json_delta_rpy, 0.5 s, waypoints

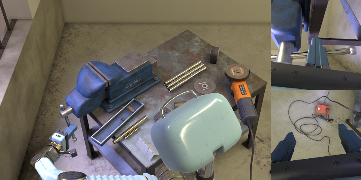R 450 21 775, 0 0 -100, 0 100 0, 94. L 1 751 453, 91 40 -13, -14 1 -99, 0. Camera -528 -399 1916, 42 56 -72, 76 -65 -6

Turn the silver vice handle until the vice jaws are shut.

{"right": {"position": {"x": 0.1, "y": 0.1, "z": 0.1}}, "left": {"position": {"x": 4.1, "y": 109.2, "z": 21.4}, "rotation": {"roll": -0.3, "pitch": 0.5, "yaw": 0.4}}}
